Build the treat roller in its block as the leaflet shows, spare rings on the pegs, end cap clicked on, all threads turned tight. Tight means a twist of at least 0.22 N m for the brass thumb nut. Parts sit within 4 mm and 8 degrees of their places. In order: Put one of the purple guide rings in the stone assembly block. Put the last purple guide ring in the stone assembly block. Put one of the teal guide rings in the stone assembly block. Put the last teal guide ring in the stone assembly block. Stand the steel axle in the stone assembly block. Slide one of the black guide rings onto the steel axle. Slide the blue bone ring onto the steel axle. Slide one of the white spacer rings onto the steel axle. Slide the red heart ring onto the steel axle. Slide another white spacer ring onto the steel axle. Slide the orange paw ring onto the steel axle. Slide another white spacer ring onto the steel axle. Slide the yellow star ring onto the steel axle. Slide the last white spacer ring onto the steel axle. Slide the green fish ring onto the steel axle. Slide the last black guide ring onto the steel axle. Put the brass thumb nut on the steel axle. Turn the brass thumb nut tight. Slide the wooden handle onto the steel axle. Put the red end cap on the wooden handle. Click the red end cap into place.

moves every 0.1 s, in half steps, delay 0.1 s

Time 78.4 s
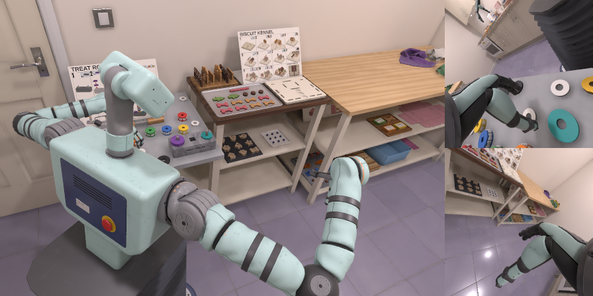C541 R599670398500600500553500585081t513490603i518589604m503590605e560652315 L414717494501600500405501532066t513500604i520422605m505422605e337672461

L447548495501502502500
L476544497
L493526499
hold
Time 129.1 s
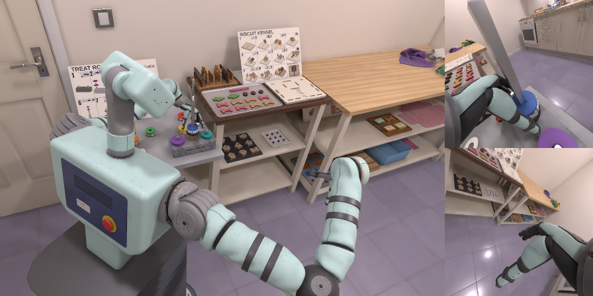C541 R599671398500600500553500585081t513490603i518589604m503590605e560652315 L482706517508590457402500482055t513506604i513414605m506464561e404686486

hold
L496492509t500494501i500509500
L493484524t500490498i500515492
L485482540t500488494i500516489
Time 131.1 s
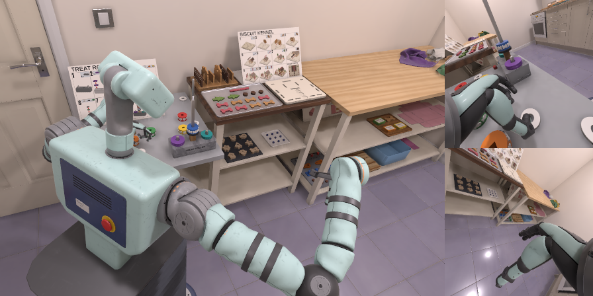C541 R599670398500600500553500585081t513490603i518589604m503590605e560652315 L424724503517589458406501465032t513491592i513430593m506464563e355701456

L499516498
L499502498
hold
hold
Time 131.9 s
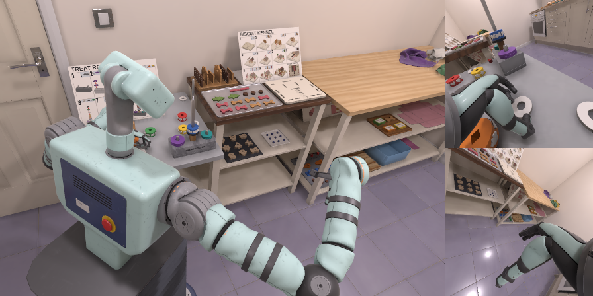C541 R599671398500600500553500585081t513490603i518589604m503590605e560652315 L423734502517589458406501465032t513491592i513430593m506464563e356704452

L497516499
hold
L499502498
Lt499501500i500500499
Lt499498499i500502499
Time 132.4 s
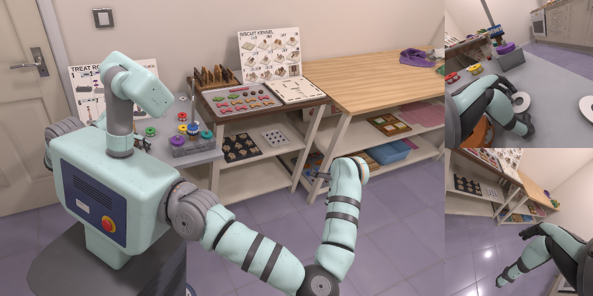C541 R599671398500600500553500585081t513490603i518589604m503590605e560652315 L423737502517589458406501465032t514492591i513430592m506464563e358706451

Lt499495499i500505499
hold
Li500505500
Lt500495500i501505500
Lt499498500i500502500m500500499
Lt499497500i500502499m500500498
Lm500500497
L499496498t500496499i501503499
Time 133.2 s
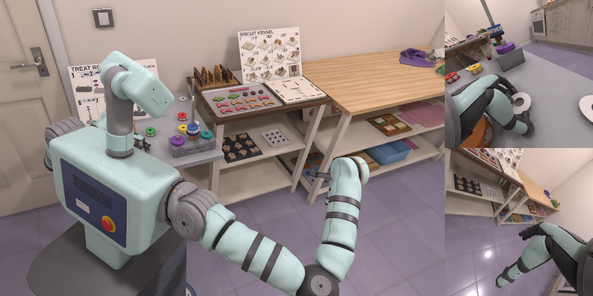C541 R599670398500600500553500585081t513490603i518589604m503590605e560652315 L423737502517589458406501465026t514488591i513435592m506464562e358706451

L500488500m500500497
L498476501
L497458499e493490508
L500446500500498500500t500498500m500499498
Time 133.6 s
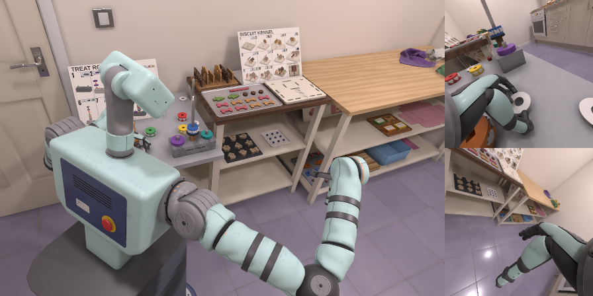C541 R599670398500600500553500585081t513490603i518589604m503590605e560652315 L423735502517589458406501465025t514486590i514434591m506464559e357705451

L510436501499494498500
L519430506499488498500
L530422509500482500500
L540414510500476500500e503478535
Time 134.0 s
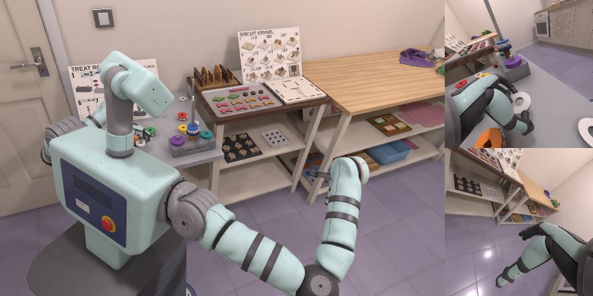C541 R599670398500600500553500585081t513490603i518589604m503590605e560652315 L425722503519589459408501460026t514487591i514434591m506463557e354701455

L543410513499474498500e509476538
L544408514499474498500e511468544
L543408513500474500500e511462549
L543410513500472500500e514458551
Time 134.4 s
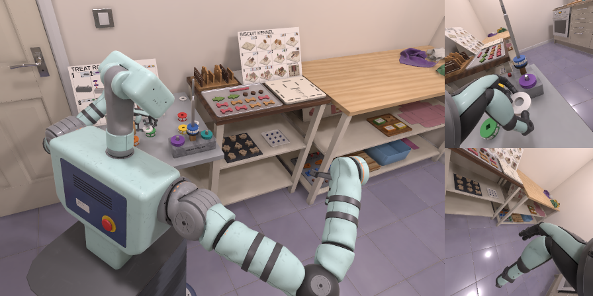C541 R599670398500600500553500585081t513490603i518589604m503590605e560652315 L435703506526589463417501444026t514487591i514434591m506463557e355694464

L546410513501472497500e518452554
L546410513501474497500e524446556
L548410513499474498500e532442558
L551412513499472498500e540438556
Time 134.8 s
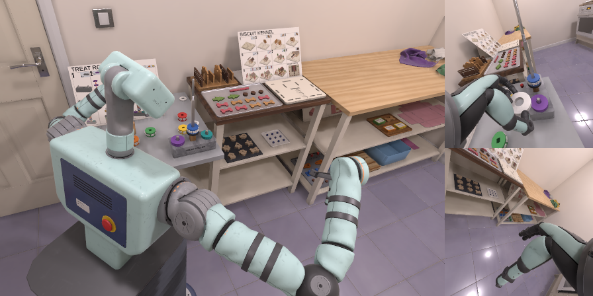C541 R599671398500600500553500585081t513490603i518589604m503590605e560652315 L445684510533589469431501428026t514487591i514434591m506463557e358683476

L552414515500472500500e547434552
L552414515502474499500e552432549
L554414516501474497500e559432545
L557418517499472498500e565434540
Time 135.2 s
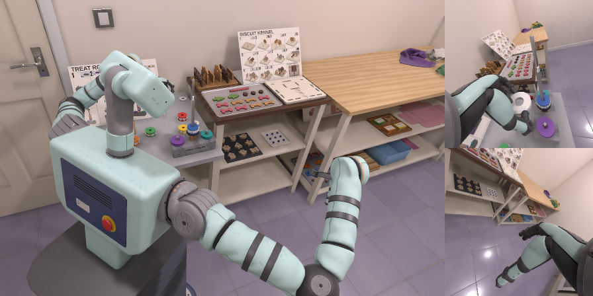C541 R599670398500600500553500585081t513490603i518589604m503590605e560652315 L457665514538590477447501415026t514487591i514434591m506463557e368668488

L556420515502474499500e570434532
L552424512502476499500e569440526
L540438510501480497500
L527454508501486497500
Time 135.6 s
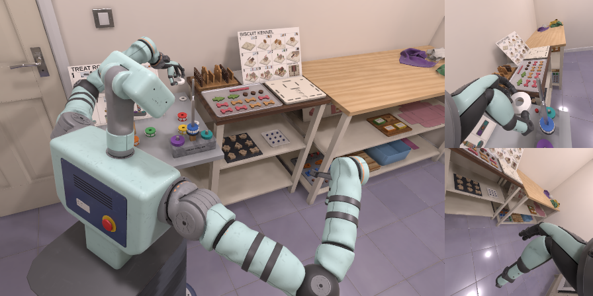C541 R599671398500600500553500585081t513490603i518589604m503590605e560652315 L470648518542589485464501407026t514487591i514434591m506463557e382653496

L514474504502492499500
hold
hold
L496498497499500498500
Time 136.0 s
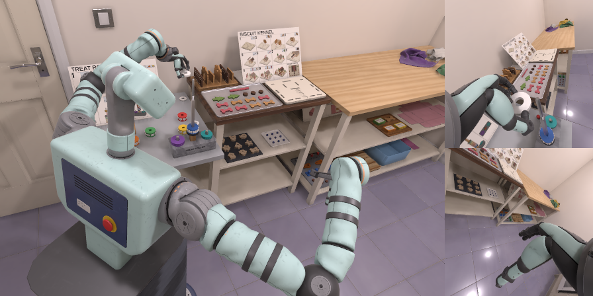C541 R599671398500600500553500585081t513490603i518589604m503590605e560653315 L474642519543589488471501404026t514487591i514434591m506463557e387647497

L497498499
L499498498
L509498495
L522500490497500499500
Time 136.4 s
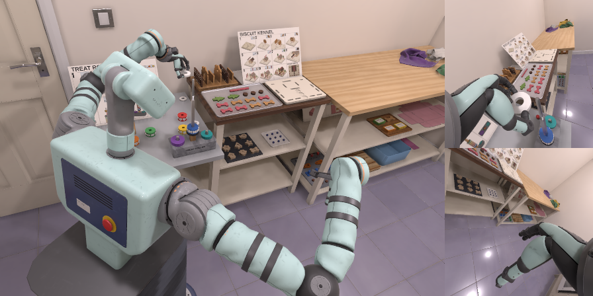C541 R599671398500600500553500585081t513490603i518589604m503590605e560653315 L474642519544589488471501404026t514487591i514434591m506463557e387648497

L530500488495500498500
L530500488
L522500490499500498500
L512500493499500498500
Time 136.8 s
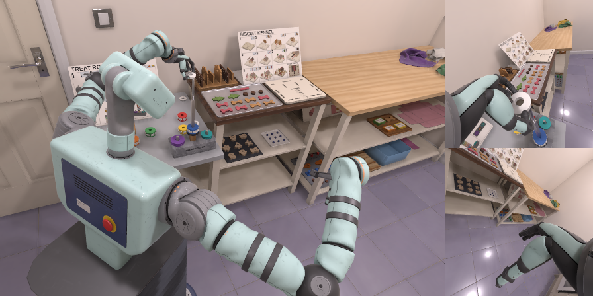C541 R599671398500600500553500585081t513490603i518589604m503590605e560653315 L481643517544589486471499404026t514487591i514434591m506463557e393647498

L503506496
L496514497
L495524498
L497532499
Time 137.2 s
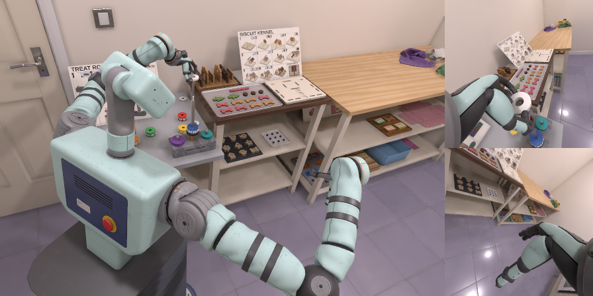C541 R599671398500600500553500585081t513490603i518589604m503590605e560653315 L483645516545588485471499404026t514487591i514434591m506463557e394648498

L497546499e497540495
L497558499e494550494
L497564499e491550491
L497566499e491550491
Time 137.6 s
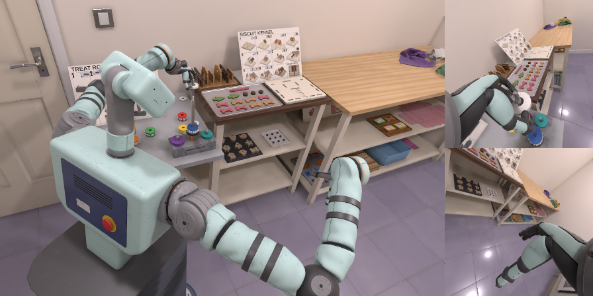C541 R599670398500600500553500585081t513490603i518589604m503590605e560652315 L483655516545588485471499404026t514487591i514434591m506463557e392656497

L497554499
L497542499
L497530499
L497528499
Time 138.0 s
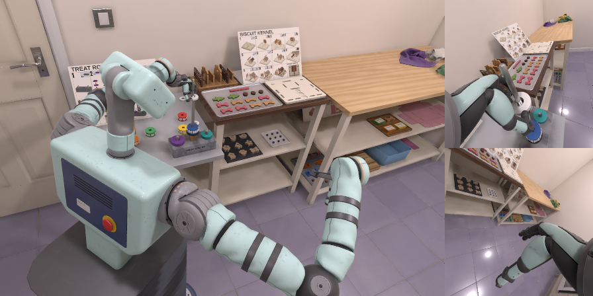C541 R599671398500600500553500585081t513490603i518589604m503590605e560653315 L483668516545588485471499404026t514487591i514434591m506463557e390665495

L496534500
L496544497
L497558499
L497568499
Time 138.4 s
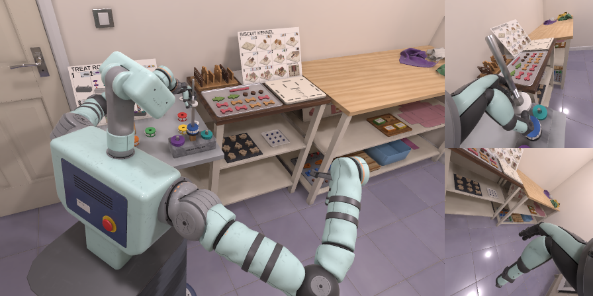C541 R599671398500600500553500585081t513490603i518589604m503590605e560653315 L483676516545588485471499404026t514487591i514434591m506463557e388670493

L497574499
L497574499
L497568499
L497560499
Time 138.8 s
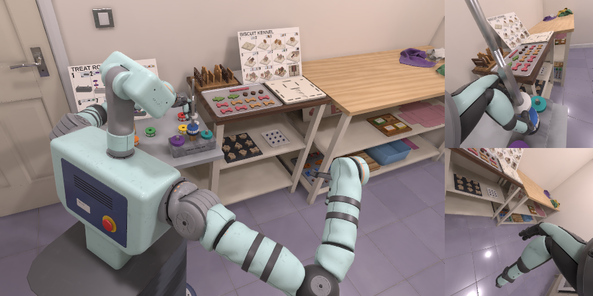C541 R599671398500600500553500585081t513490603i518589604m503590605e560653315 L483693516545588485471498404026t514487591i514434591m506463557e386679489

L497546499
L497530499
L497512499
L497502499
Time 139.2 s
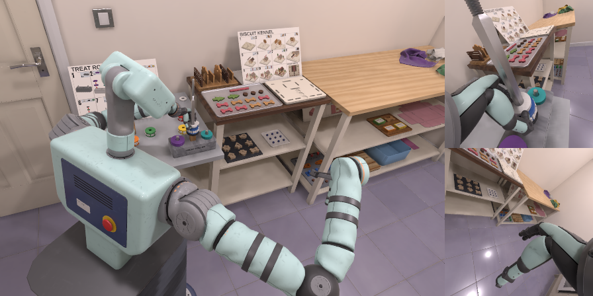C541 R599671398500600500553500585081t513490603i518589604m503590605e560653315 L483704516545588485471499404026t514487591i514434591m506463557e385685486

hold
hold
Lt501497500i499503500
Lt502498501i499500504
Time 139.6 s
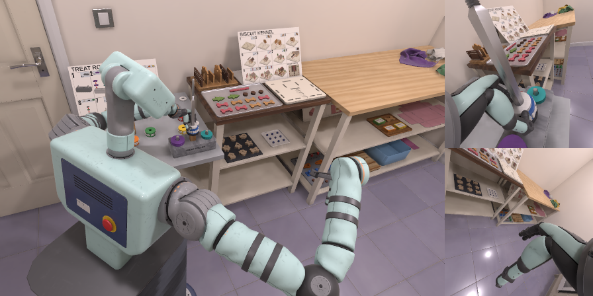C541 R599671398500600500553500585081t513490603i518589604m503590605e560653315 L483704516545588485471499404026t514487591i514434591m506463557e385686486

Lt500505509i498492511m500501502
Lt498513513i498481512m500501504
Lt498521511i499480509m500500505
Lt499518505i501483503
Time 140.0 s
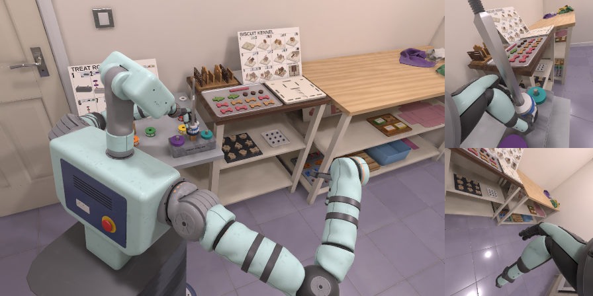C541 R599670398500600500553500585081t513490603i518589604m503590605e560652315 L482704516545588486471499404039t514494601i511422603m506464559e385685486

Lt501512500
Lt500505499
hold
hold
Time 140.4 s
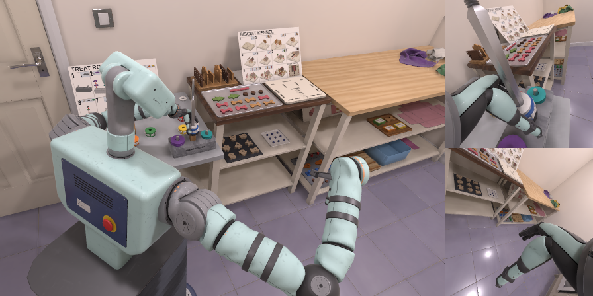C541 R599671398500600500553500585081t513490603i518589604m503590605e560653315 L483704517545588485471499404060t513510604i513412604m506463562e385686486

L481488503t500492501i500505501
L466482509t500489501
L454482516t500492501i500505501
L447488524t500495500i500502499
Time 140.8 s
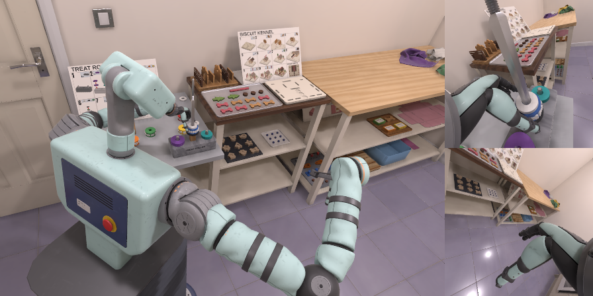C541 R599671398500600500553500585081t513490603i518589604m503590605e560653315 L478702518545588485471499404049t513502605i513419606m506463562e382684486

L446498539500496500500i500499499
L452508554501490502500i500498499
L452516567501488502500i500497498
L452520579501488502500i500497498
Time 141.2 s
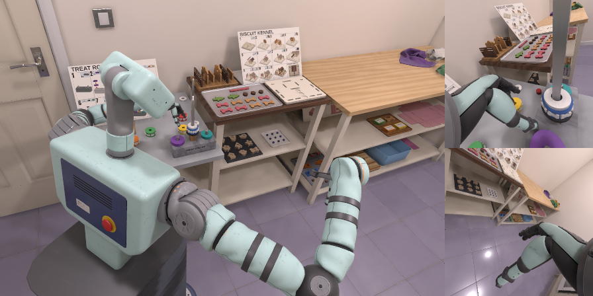C541 R599670398500600500553500585081t513490603i518589604m503590605e560653315 L467703528545588487476499403044t513499605i513423607m506463562e373681485

L456522586502486504500i500494498
L467522589502484504500t500491500i500501500
L482522592503484501500t499500500i500494498
L496522593504484503500i500497498
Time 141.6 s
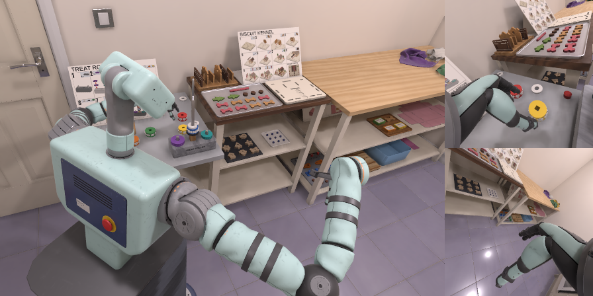C541 R599670398500600500553500585081t513490603i518589604m503590605e560653315 L458709547544589492486498401040t513496605i513424607m506463562e373680485

L512522592504484503500i500495498
L522522590504486503500i500497498
L524532581504488503500i500497498
L519542567504488503500i500496498
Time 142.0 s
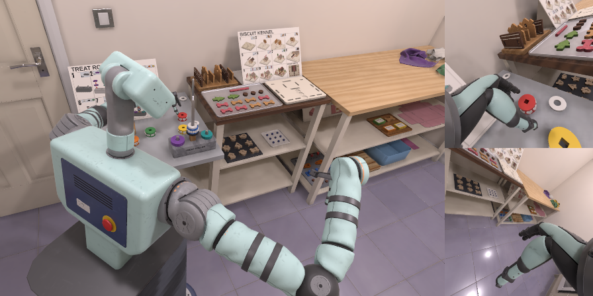C541 R599670398500600500553500585081t513490603i518589604m503590605e560653315 L461714568543590498496499400043t512499605i513423607m506463562e387680490

L511544542t501495500i500496499
L506540515503496501500t501482500i500510501m500501498
L503522501t502470497i501524500m500500497
Lt500505500i500492498m500500501
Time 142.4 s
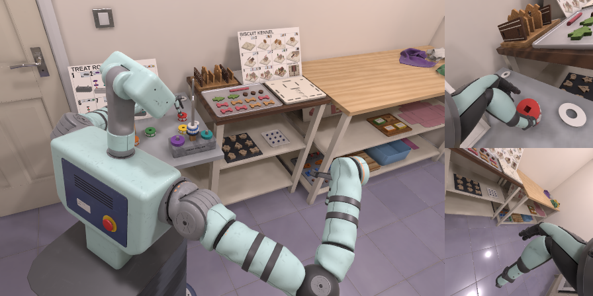C541 R599671398500600500553500585081t513490603i518589604m503590605e560653315 L463724576542591501501500400032t513490605i513429608m506463561e401678491

Li499486497
Lt499502501i499496498
Lt500493499i500509497
Lt500495499i500505498
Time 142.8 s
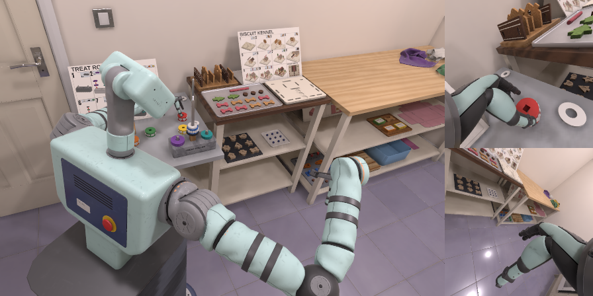C541 R599671398500600500553500585081t513490603i518589604m503590605e560653315 L463724576542591501501501400031t513490605i512430608m506463562e402679491

L497500499t500506499i500494498
L497514499t500514500i500486500
L499528498t500512500i500489500
L497532499
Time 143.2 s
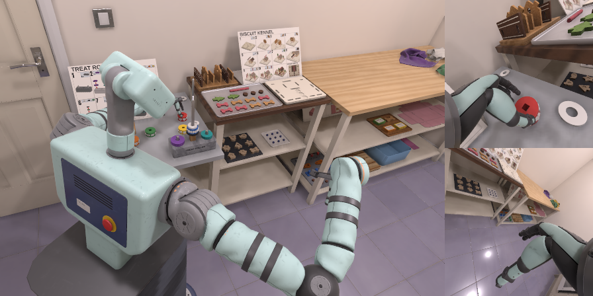C541 R599670398500600500553500585081t513490603i518589604m503590605e560653315 L463727576542591501501501400037t513494605i513426606m506463562e403679490

L499528498
L498516496
L496502497
hold
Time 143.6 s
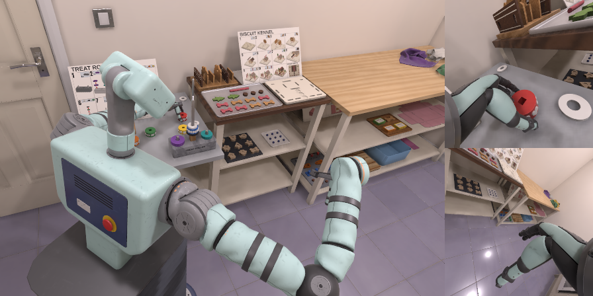C541 R599671398500600500553500585081t513490603i518589604m503590605e560653315 L463733576542591501501501400044t513499604i513422606m506463562e406680490

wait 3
L498496496
L500496496
hold
hold
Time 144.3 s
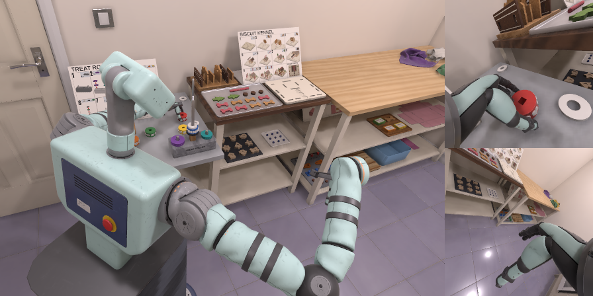C541 R599671398500600500553500585081t513490603i518589604m503590605e560653315 L463732576542591501501501400044t513499604i513422606m506463562e406680490

hold
Lt500495500i500504500
Li500509500
hold
Lt500496500i500503500
Lt500496500i500502500
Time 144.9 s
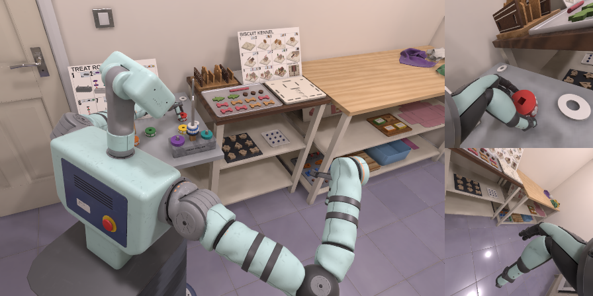C541 R599671398500600500553500585081t513490603i518589604m503590605e560653315 L463732576542591501501501400036t513495604i513429606m506463562e406680489

hold
Lt499500500i500499500
Lt500497500i500504500m500500499
Lt501493500i501508499m500500497
Lt501490500i501511499
Lm500500497
Lt500487499i500511499m500500497
L496490497t500488499
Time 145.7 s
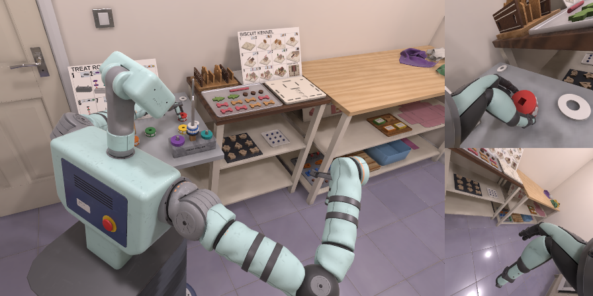C541 R599671398500600500553500585081t513490603i518589604m503590605e560653315 L463732576542591501501501400032t513491605i513432605m506463559e406680489

L496480497i501511499m500500497
L496464497
L498448496t500490499i501510499m500500497
L496436489
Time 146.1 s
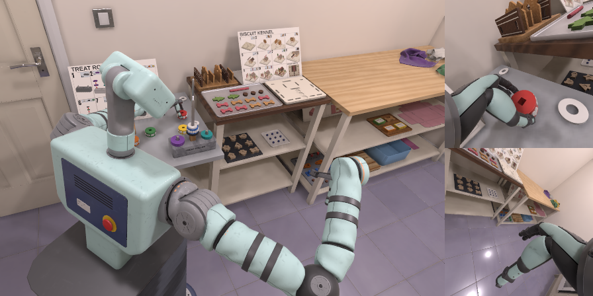C541 R599671398500600500553500585081t513490603i518589604m503590605e560653315 L463727576542591501501501400031t512491605i513432605m506463556e404680490

L494430476t501491499i501509499m500500498
L492422461500502500500t501492499i501508499m500499498
L490416448t501494500i501507500
L490410444500504500500i500506500m500500501
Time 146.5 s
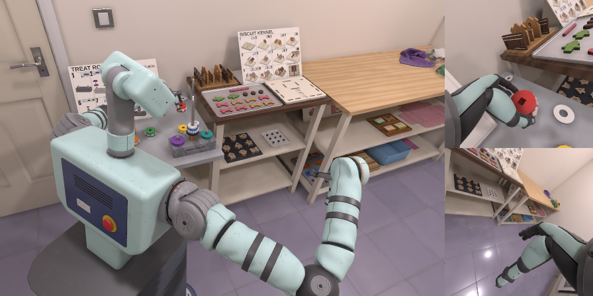C541 R599671398500600500553500585081t513490603i518589604m503590605e560653315 L462712570542591501501501400032t512491604i513432605m506462553e394679491

L489408442t500495500i500505500e455476504
L489408442497504499500t500493499i500507499m500501502
L489408442t501489499i501511499
L489408442t501488499m500500499
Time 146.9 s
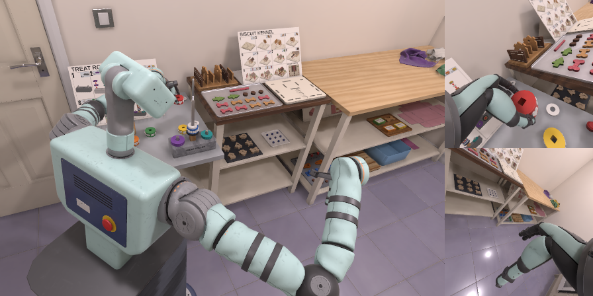C541 R599670398500600500553500585081t513490603i518589604m503590605e560652315 L460692557542591501499501400032t512492604i513432605m506463555e384675491

L491406441500504500500t501490499i501510499
L491406441t501492499i501508499
L489406442497504499500t500494500i500506500
L493406442497504499500t500495500i500505500m500500501
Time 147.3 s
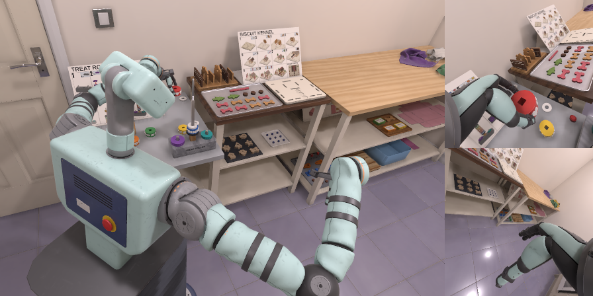C541 R599671398500600500553500585081t513490603i518589604m503590605e560652315 L459673544542591500497502400032t513492604i513432605m506463554e378667492

L500408441t500496500i500504500
L509410438498504501500t500494500i500505500m500500502
L520412437t501492500i501508499
L532418437499504498500t501490500i501509499m500500499
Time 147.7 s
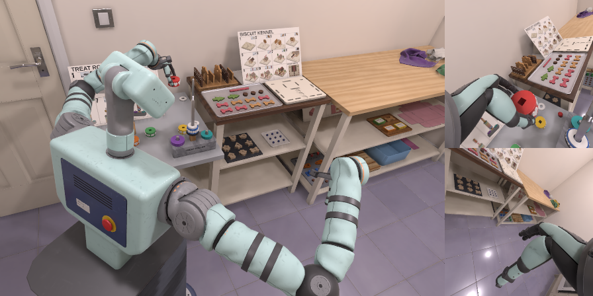C541 R599670398500600500553500585081t513490603i518589604m503590605e560652315 L460654531542591499495501400032t512492604i512432606m506463555e377655494

L540424439i501510499
L540436448i501508499
L533454461498502501500t500491499m500499499
L521472475t501490499i501509499m500499499
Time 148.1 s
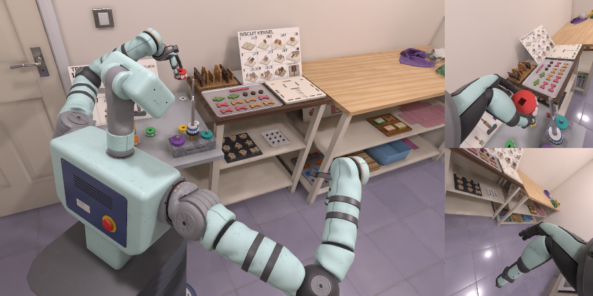C541 R599671398500600500553500585081t513490603i518589604m503590605e560652315 L469639519542591498493501400032t513491605i513432605m506463554e385641497

L508486489
hold
Lt500493500i500507500
Lt500494500i500506500
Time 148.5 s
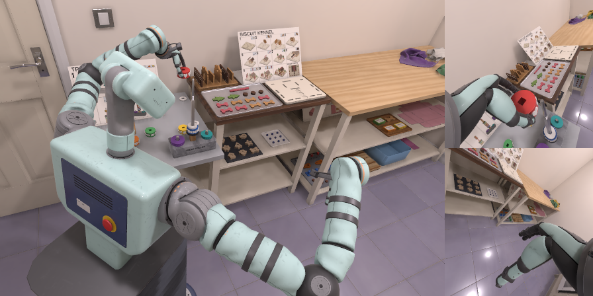C541 R599671398500600500553500585081t513490603i518589604m503590605e560652315 L471637517542591497493501400032t513491605i513432605m506462553e388638497

Lt500495500m500501501
Lt500493499i500507499
L496498500t501489499i501511499
Lt501488499
Lt501490499i501510499m500500499
